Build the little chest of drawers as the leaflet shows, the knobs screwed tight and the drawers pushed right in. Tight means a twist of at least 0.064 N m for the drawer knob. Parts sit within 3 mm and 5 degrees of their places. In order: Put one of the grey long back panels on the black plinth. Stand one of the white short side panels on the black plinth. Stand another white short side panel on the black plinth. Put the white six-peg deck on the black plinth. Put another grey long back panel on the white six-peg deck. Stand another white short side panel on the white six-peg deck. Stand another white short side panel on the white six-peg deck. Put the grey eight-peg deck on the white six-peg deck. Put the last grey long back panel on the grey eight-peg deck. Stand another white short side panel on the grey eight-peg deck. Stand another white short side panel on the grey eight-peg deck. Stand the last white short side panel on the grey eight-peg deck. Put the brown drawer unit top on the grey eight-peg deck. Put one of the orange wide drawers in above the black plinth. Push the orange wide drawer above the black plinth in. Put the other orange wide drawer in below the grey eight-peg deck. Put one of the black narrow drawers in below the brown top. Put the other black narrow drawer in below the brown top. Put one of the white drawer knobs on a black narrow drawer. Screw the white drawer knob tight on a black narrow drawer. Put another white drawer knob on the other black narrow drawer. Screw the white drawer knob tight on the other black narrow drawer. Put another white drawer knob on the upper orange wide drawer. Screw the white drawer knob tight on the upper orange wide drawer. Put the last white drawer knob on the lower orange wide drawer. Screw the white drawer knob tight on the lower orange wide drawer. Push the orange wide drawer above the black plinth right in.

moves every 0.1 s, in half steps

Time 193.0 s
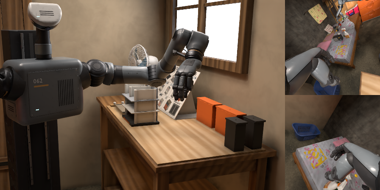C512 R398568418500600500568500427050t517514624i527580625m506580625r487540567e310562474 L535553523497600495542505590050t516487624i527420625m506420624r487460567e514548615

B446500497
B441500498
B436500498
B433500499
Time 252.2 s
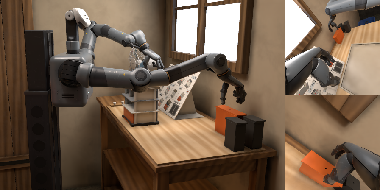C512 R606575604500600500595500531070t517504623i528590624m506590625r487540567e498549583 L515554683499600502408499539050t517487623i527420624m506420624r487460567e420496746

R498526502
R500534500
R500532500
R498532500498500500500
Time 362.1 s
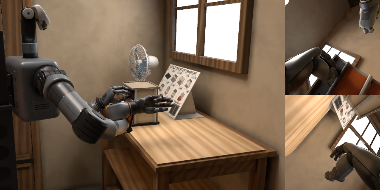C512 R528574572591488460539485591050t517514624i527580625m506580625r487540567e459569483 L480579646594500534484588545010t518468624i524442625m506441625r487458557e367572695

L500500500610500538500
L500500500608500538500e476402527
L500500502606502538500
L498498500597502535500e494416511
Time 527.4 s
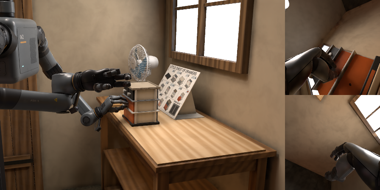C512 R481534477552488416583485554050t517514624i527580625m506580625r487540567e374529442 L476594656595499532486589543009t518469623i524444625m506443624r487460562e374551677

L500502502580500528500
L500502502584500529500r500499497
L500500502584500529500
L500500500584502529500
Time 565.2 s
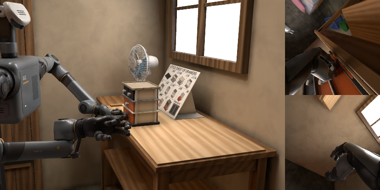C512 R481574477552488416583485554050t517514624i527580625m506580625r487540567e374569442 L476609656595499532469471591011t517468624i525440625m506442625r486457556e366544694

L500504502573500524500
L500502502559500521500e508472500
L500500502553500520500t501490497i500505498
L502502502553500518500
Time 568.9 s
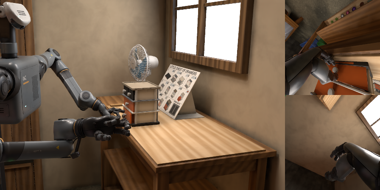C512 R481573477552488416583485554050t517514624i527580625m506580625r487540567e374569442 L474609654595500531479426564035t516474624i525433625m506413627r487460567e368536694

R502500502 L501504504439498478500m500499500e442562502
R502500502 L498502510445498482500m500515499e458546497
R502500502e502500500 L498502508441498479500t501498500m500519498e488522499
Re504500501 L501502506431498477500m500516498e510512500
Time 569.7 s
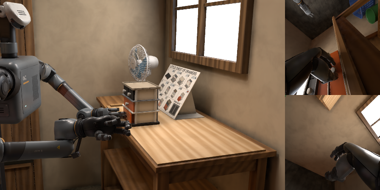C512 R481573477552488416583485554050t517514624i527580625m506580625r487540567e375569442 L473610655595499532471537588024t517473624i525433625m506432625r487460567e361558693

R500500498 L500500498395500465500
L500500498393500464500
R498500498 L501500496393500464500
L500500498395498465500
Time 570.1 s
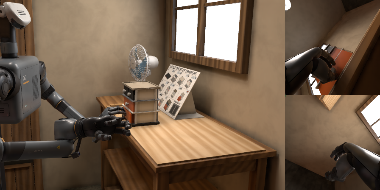C512 R481573477552488416583485554050t517514624i527580625m506580625r487540567e374569442 L473610655595500532486590542024t517473624i525433625m506432625r487460567e360581683

L500498500395498465500
L502498502395498465500
L503500503397500465500t500501500
L507500504414500471500
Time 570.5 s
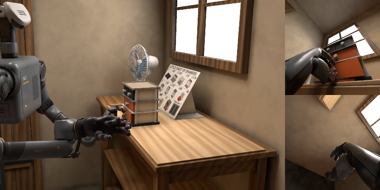C512 R481573477552488416583485554050t517514624i527580625m506580625r487540567e374569442 L473610655595499532512593466024t517473624i525433625m506432625r487460567e361598669

L513500507437498480500
R500500500 L513500507465498490500
L509500504
L506500501498500500500
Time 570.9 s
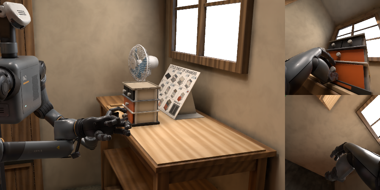C512 R481573477552488416583485554050t517514624i527580625m506580625r487540567e374569442 L475610656594500533521577440025t517474624i525433625m506432625r487460567e363603663

hold
hold
Lt500497500i500503500m500503500
Lt500495500i500505500m500505500
Lt500495500i499505500m500505500
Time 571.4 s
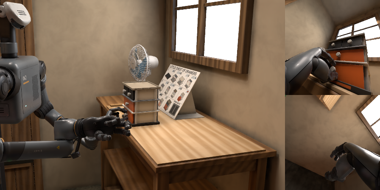C512 R481573477552488416583485554050t517514624i527580625m506580625r487540567e374569442 L475610656595500533521577440018t517471624i525436625m506436625r487460567e363603663

Lt500495500i499505500m500505500
Lt500495500i499506500m500505500
Lt500500499i499506500m500506500
Lt500497499i500502499m500502499
Lt501492498i500502498m500502498r500500499
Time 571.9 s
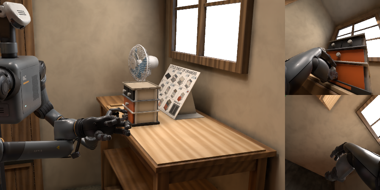C512 R481573477552488416583485554050t517514624i527580625m506580625r487540567e374569442 L475610656594500533521577440013t517470624i525441626m506440626r487460567e363603663

Lt501487497i500503498m500503498r500500497
Li500505499m500505498
L500500502502500500500r500500497
L500500502519500506500i500506498r500500497
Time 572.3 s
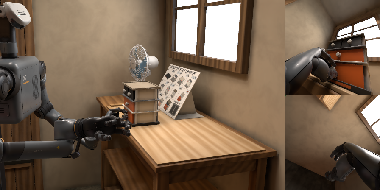C512 R481573477552488416583485554050t517514624i527580625m506580625r487540567e374569442 L475610656595500533520579442011t517468624i525440625m506440625r487460563e363603663

L500500500542500515500r500500497
L500500500571500524500r500500497
L500500500594500531500
L502502500603500535500r500499497
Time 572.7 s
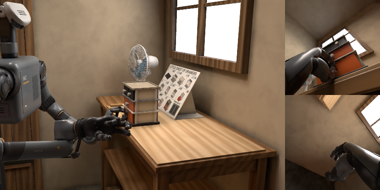C512 R481573477552488416583485554050t517514624i527580625m506580625r487540567e374569442 L475610656595500533505599484011t517468624i525441624m506440625r487460560e363595672

L500502500605500535500
L500500500607500536500
L500502500607502536500r500499499
L500502500607502536500
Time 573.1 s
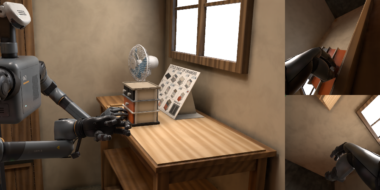C512 R481573477552488416583485554050t517514624i527580625m506580625r487540567e374569442 L476610656595499532478572566011t517468624i525440624m506440625r487458557e363576686

L500500500607502536500
L500500500605500535500
L500500502603500535500
L500500502597500534500
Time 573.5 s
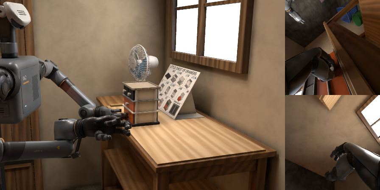C512 R481573477552488416583485554050t517514624i527580625m506580625r487540567e374569442 L476610656595499532468497595011t517468624i525440624m506440625r487458557e364552694

L500500500588500529500
Re500500500 L500502500576502527500e506454501
L500502500563502522500
L500500500553500518500e510478500
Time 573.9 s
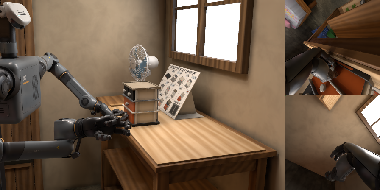C512 R481573477552488416583485554050t517514624i527580625m506580625r487540567e374569442 L476610656595499531474444578011t517468624i525441624m506440625r487458557e365542694

L500500498553500518500
L500500500556500516500i500503499r500499499
L502498502560498517500
L502500502561498520500
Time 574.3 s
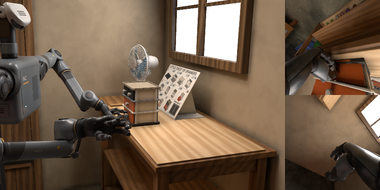C512 R481573477552488416583485554050t517514624i527580625m506580625r487540567e374569442 L477609656595499531482417552011t517468624i525441624m506441625r486457556e371537694

L501500504567498523500
L501502506576498525500
L500508508584498529500
R505500505 L499512514578498525500t498490497i499507498m500502498
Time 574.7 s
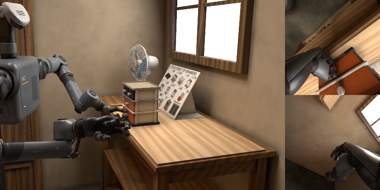C512 R481573476552488415583485553050t517514624i527580625m506580625r487540567e374569442 L476608655595501530502400496010t519467624i525439625m506443625r486457556e378545694

L503510515564496518500
L504512517539496511500t498489496
L504512517
hold
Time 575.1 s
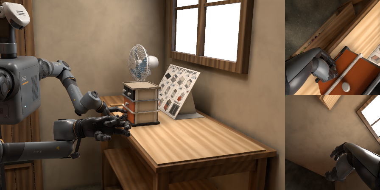C512 R481574476552488415583485553050t517514624i527580625m506580625r487540567e374569442 L476608655595503531510403477009t519468624i525440625m506444625r486457556e382553693

hold
L504510517507498495500t499494499i500503499m500500499
Lt500499500i500499500m500499500
Lt500501500
Lt500501500i500498500m500497500
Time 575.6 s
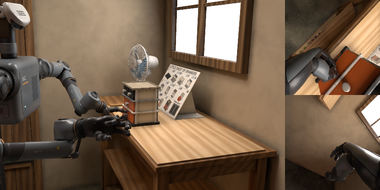C512 R481574477552488416583485553050t517514624i527580625m506580625r487540567e375569442 L476608655595502532510403477011t520470624i525439625m506445625r486457556e382554693

Lt499501500i500498500m500496500
Lt499502500i500497500m500494500
R502500502 L505508515t498506499i501494500m500484500r500502504
Lt498506499i501494500m500481501r500503506
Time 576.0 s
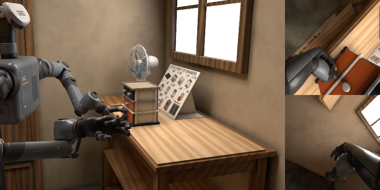C512 R481573477552488416583485554050t517514624i527580625m506580625r487540567e375569442 L475608655595502532510403476013t519471624i525436625m506447623r486457556e382554693

Lt498502500m500478502r500502507
R503500505 Li500497500m500477503r500501506
Lt498503501m500476504r500500504
Lm500474504
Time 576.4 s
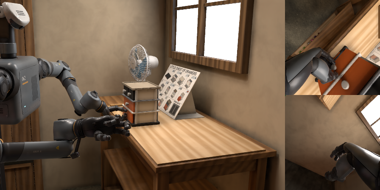C512 R481573476552488416583485554050t517514624i527580625m506580625r487540567e374569442 L476607655595501532509403476018t518471623i526430625m506443621r487460565e382553693

L500520516493498494500t498505501m500473504r500500501
L493520515472498488500t498506501i500501500m500472504r500500501
L490522510449498481500t499507501m500471504
L492520507432498475500t500507501i500503500m500471504
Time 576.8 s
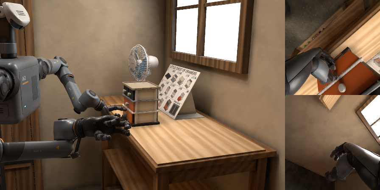C512 R481573477552488416583485554050t517514624i527580625m506580625r487540567e375569442 L474607656595500532501400496025t515475624i526430625m506437622r487460566e377546694

L496518501422498471500t501500500m500472504
L501516496424498473500t501497500
R504502499 L505514495429500476500t501497500m500480502e471490500
R502502498 L505510497435500478500m500485501e467518501
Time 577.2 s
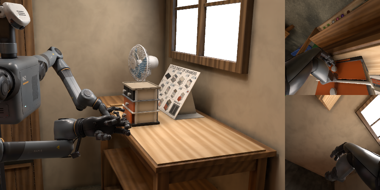C512 R481573477552488416583485554050t517514624i527580625m506580625r487540567e375569442 L474608655595500532484414549031t516474624i525433625m506421626r487460567e371534694

L502508500437500478500m500492501
L502504502439500478500m500499501e446556503
R502500502 L498502508443498479500m500513499e457550501
Re503504503 L497504512439498478500m500518498e480532500
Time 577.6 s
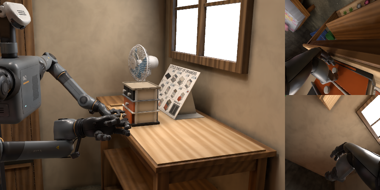C512 R481573477552488416583485553050t517514624i527580625m506580625r487540567e374569442 L474609654595500531473448581033t516474624i525433625m506417627r487460567e362543694

R502500502e500502500 L501502506426498474500m500515498e498528500
R502500502 L502502502414500471500m500508499
L500500500404502469500
L500500498399502466500
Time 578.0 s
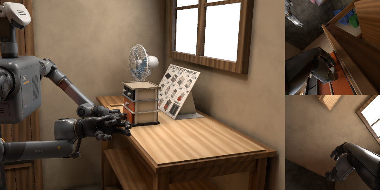C512 R481574477552488416583485554050t517514624i527580625m506580625r487540567e374569442 L474610655595499532468500595025t516474624i525433625m506432625r487460567e361553693

L500500498393500464500
L501500496393500464500
R500500498 L501500496395500465500
R499500496 L501500496395500465500
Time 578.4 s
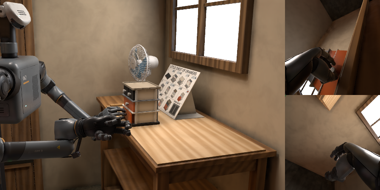C512 R481573477552488416583485554050t517514624i527580625m506580625r487540567e375569442 L473610655595500532481581555025t516474624i525433625m506432625r487460567e360577686

L500498498395500465500
L500498500395498465500
L500500502393498464500
L503500503399498468500
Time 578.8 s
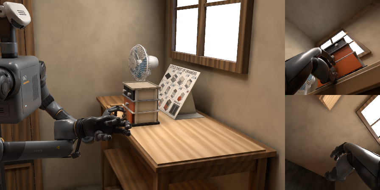C512 R481573477552488416583485554050t517514624i527580625m506580625r487540567e374569442 L473610655595500532507598480025t516474624i525433625m506432625r487460567e361596672

L509500504418498474500
L513500507443498481500
L513500507472498490500
L509498504490500498500
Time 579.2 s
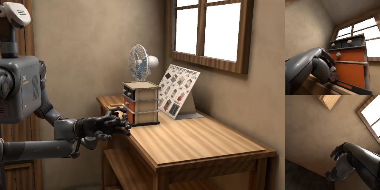C512 R481573477552488416583485554050t517514624i527580625m506580625r487540567e374569442 L475610656594500533521578441025t516474624i525433625m506432625r487460567e363603663

hold
L502500500
hold
hold
Lt500497500i500503500m500504500
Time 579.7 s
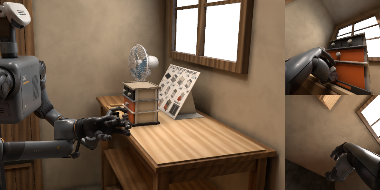C512 R481573477552488416583485554050t517514624i527580625m506580625r487540567e374569442 L476610656595501533520577440024t517473624i525433625m506433625r487460567e363603663

Lt500495500i500505500m500506500
Lt500495500m500506500
Lt500495500i500505500m500506500
Lt500499500i500505500m500506500
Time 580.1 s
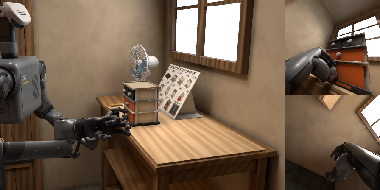C512 R481573477552488416583485554050t517514624i527580625m506580625r487540567e374569442 L476610656595501533520577440014t516469624i525438625m506439625r487460567e363603663

Li500505500m500503500
Lt501496499i500501500m500502499
Lt501491498i500501499m500503498r500500499
Lt501487496i500503498m500505497r500500497
Lt501487496i500505498m500506497
L500500500506500501500r500500497
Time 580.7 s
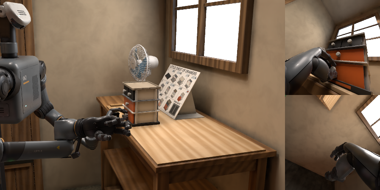C512 R481573477552488416583485554050t517514624i527580625m506580625r487540567e374569442 L476610656594501533520577440011t516468623i525440624m506441625r487460564e363603663

L500500500525500508500r500500497
L500500500548500515500t501489497r500500497
L500500500574500525500r500500497
L500500500596500531500
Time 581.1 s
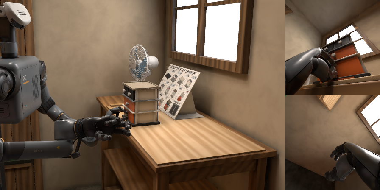C512 R481573477552488416583485554050t517514624i527580625m506580625r487540567e374569442 L476610656594500533511595470011t516468624i525440624m506441625r487460560e364598669

L500502500605500535500r500499497
L500502500607500536500e491418568
L500500500607500536500
L500502502605500535500r500499499
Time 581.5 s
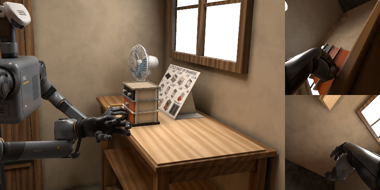C512 R481573477552488416583485554050t517514624i527580625m506580625r487540567e374569442 L476610656594499533482582554011t517468624i525440624m506441625r487459557e362582683

L500502502605502535500
L500502502604502537500
L500502502604500537500
L500502502603500535500e502404519
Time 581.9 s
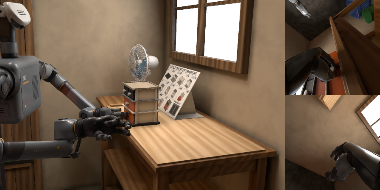C512 R481573477552488416583485554050t517514624i527580625m506580625r487540567e374569442 L476610656595499532469523592011t516467623i525440624m506441625r487458557e363557693

L500502502592500530500
L500502500582500528500
L500502500570500526500e480496498
L500500500557502521500e480508498
